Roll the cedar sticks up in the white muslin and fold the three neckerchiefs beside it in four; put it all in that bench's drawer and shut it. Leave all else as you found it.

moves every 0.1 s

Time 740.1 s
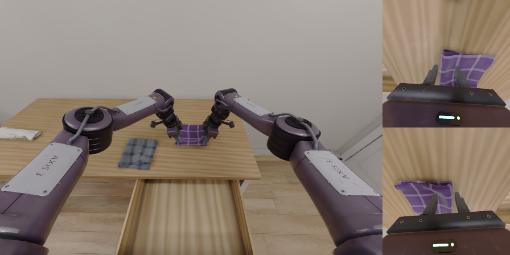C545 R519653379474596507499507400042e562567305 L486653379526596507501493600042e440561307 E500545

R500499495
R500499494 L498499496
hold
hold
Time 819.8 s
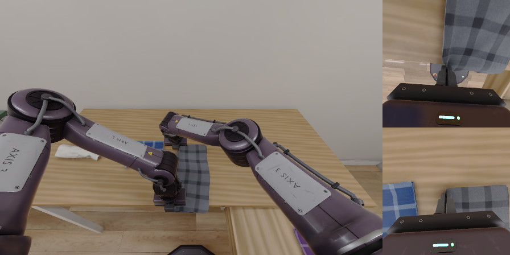C545 R482663374501593536600500499003e531566302 L482663296500600500600500500003e424548306 E500545

hold
R502499499
hold
R502499498
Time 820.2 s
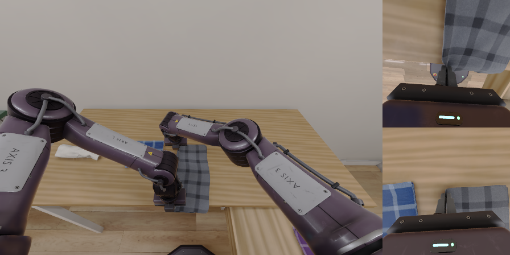C545 R482663374501593536600500499003e531566302 L482663296500600500600500500003e424548306 E500545

hold
hold
R500499499500500500521 L500500499500500500521
L499500499
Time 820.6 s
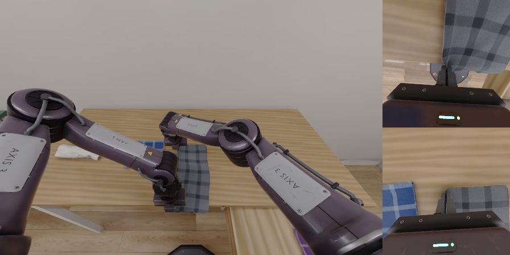C545 R482663374501593536600500499003e530566302 L481663296500600500600500500003e424548306 E500545

R500499498e499506498
hold
hold
R502497498 L501498500
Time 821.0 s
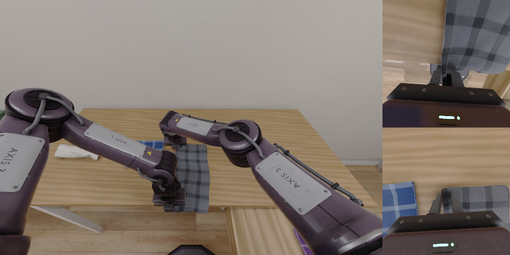C545 R482662374501593536600500499024e531566302 L481663296500600500600500500024e424548305 E500545

R503492497 L501493499
R505486496500500501503 L501486499501500500503
R511477492500501502500 L499477500501498500500
R517470487501502502503 L497471501502495498503
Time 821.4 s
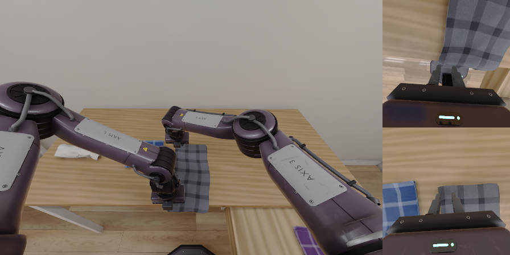C545 R485654372499593536600501498030e538561305 L481655297501600501600499502030e422544304 E500545

R521472482501504505500 L493475503503491496500
R523478478501506507503 L487483505504487494500
R524481477502507508500 L485486506505485493500
R524482476502507509503 L485487506506485492505
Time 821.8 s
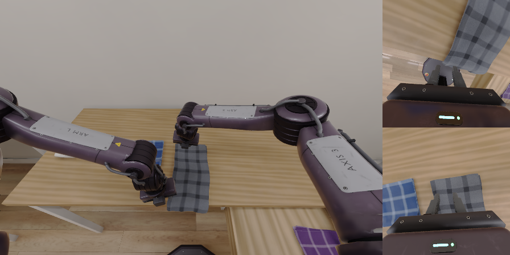C545 R495645362493592539599512490036e560554307 L475648299510599509597488522035e407540297 E500545

R525485473500508510500 L488489504505485491500
R525489470499509511500 L491491501504485490503e462513472
R525494467499509513500 L494494499504486490500e463519470
R524496465499509514505 L496496498503487489500e467520468
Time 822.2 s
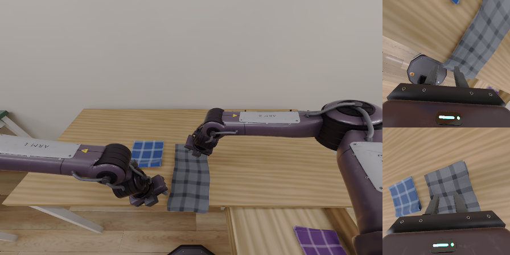C545 R504641351483590541594527478036e583553303 L471645300521596517588474539038e390544285 E500545

R524497464498509514500e550505476 L497497497503487488500e469521464
R524498464498509515500e549506471 L497498496503487488505e471521459
R524498464498510515500 L497497496504487488500e475516459
R524498463498509515505 L497497496504487488500e480512458
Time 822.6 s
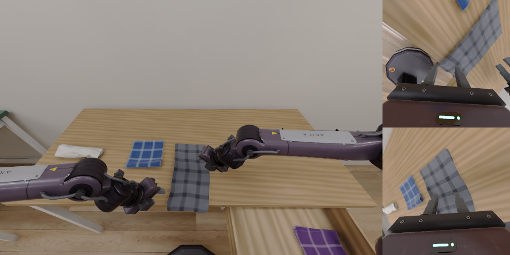C545 R516639333468584543579549463045e605556289 L469643299535589529570455556043e377553268 E500545

R524499463499509515500 L498498496504488488500e482514456
R523502461500508515503 L499500495505490488505e485513455
R516506458501506515500 L502503492507493488500e489510458
R511511456503505514500 L504507489510496488500
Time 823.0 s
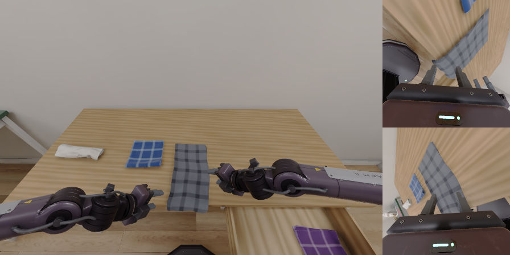C545 R523641318456577547563563455049e623560266 L469644298544580540554441560048e370558249 E500545

R506515455505504513500 L505511487512499490500
R504517456506503513504 L505513486513501491505
R504518457507503513500 L506514485514502491500e503517505
R504519459508503512500 L506515486514501491500e505525509
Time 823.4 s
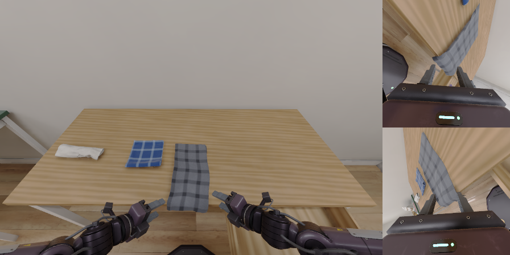C545 R526649297444561556545579459053e628565249 L471650291556562554543422546053e370563245 E500545

R501520465509503512500 L507517487514499490500e508534512
R497522472510504512500e488538505 L508519488514498490500e512542513
R494523483510505511500e484546503 L508520490512496491500e516545509
R492521490510506510500e481545500 L508520493510495491500e518545505
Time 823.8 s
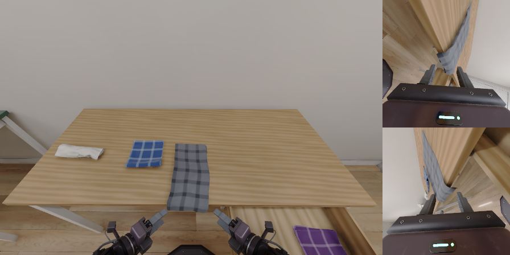C545 R525657287440544566530590467053e624580249 L474658287561545566531410532053e375579250 E500545

R494515494508504507500e484534498 L506515495508496493500e517534503
R496509496505503504500e490520496 L503509496505497496500
R498504498 L501504498502498498500
R499501499 L501501499
